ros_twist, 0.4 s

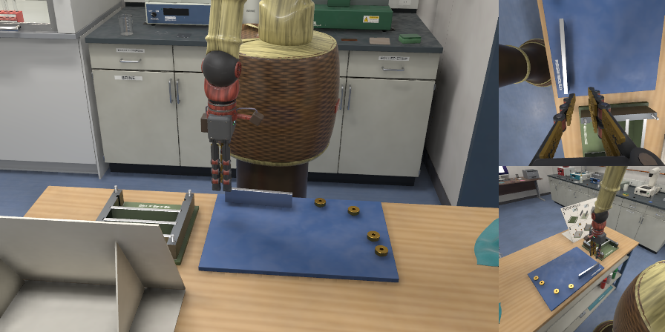R 7 -485 100, 0 0 -100, 18 -98 0, 28. Base. Camera 407 -1542 749, -27 84 -48, 95 30 0

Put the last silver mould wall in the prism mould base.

twist: {linear: {x: 0.134, y: 0.092, z: -0.010}, angular: {x: 0.00, y: 0.00, z: -0.06}}
gripper: {position: 0.028}
cmd_vel: {linear: {x: 0.000, y: 0.000}, angular: {z: 0.000}}
